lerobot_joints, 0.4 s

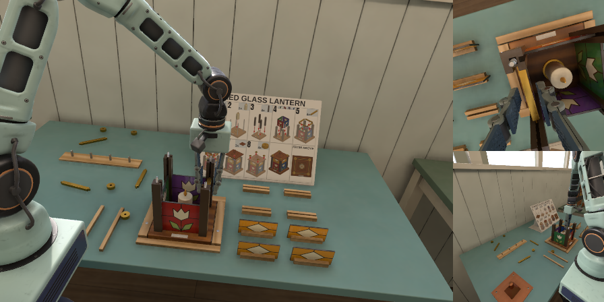R joints 22 24 -36 113 19 48 -69, 300 -343 142, 1 0 -100, -1 100 0, 28. Torso joints 358. Base. Camera -375 -400 657, 86 2 -51, 7 -99 8
{"j1.pos": 22.4, "j2.pos": 24.3, "j3.pos": -35.7, "j4.pos": 112.9, "j5.pos": 19.3, "j6.pos": 48.5, "j7.pos": -69.1, "grip.pos": 21, "t1.pos": 357.7, "forward.pos": 0.0, "left.pos": 0.0, "turn_left.pos": 0.0}

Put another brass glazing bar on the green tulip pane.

{"j1.pos": 21.0, "j2.pos": 21.9, "j3.pos": -36.6, "j4.pos": 112.0, "j5.pos": 17.2, "j6.pos": 51.2, "j7.pos": -67.0, "grip.pos": 21, "t1.pos": 357.7, "forward.pos": 0.0, "left.pos": 0.0, "turn_left.pos": 0.0}
